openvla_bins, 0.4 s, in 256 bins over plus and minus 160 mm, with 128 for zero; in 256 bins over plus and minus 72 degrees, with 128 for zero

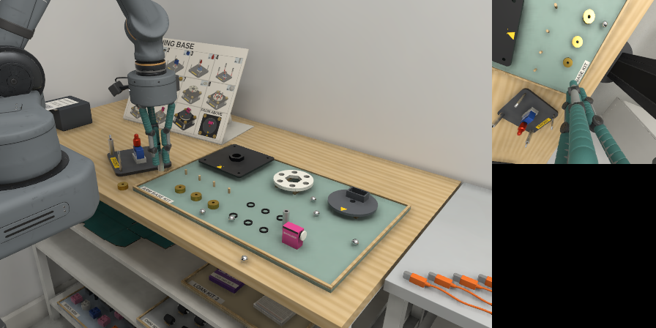R -199 -14 1001, 0 90 43, 48 38 -79, 12. Camera 1319, 1 -90 -43

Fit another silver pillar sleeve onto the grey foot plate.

121 87 183 128 122 125 0
